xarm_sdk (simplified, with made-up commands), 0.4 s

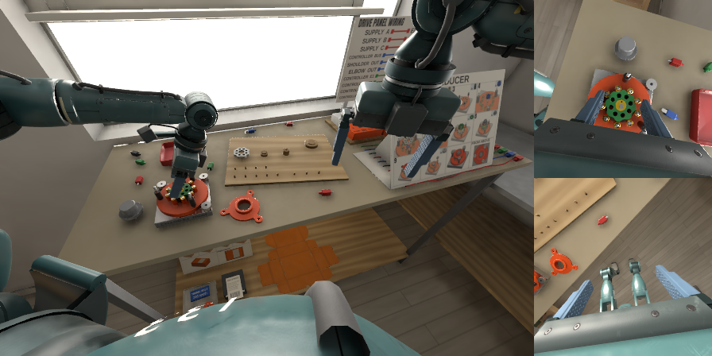R 408 -86 219, 0 0 -100, 0 -100 0, 110. L 391 343 75, -26 42 -87, 85 53 0, 64. Base. Camera 109 22 427, 71 19 -68, 26 -97 0
right.set_servo_cartesian([407.7, -85.7, 219.2, -180.0, 0.0, 0.0])
right.set_gripper_position(850)
left.set_servo_cartesian([391.0, 342.6, 75.2, -180.0, -29.9, 121.9])
left.set_gripper_position(491)
base.move(0.0, 0.0, 0.0)

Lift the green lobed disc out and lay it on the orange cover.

left.set_servo_cartesian([391.0, 342.6, 68.0, -180.0, -29.9, 121.9])
base.move(0.0, -0.1, 0.0)
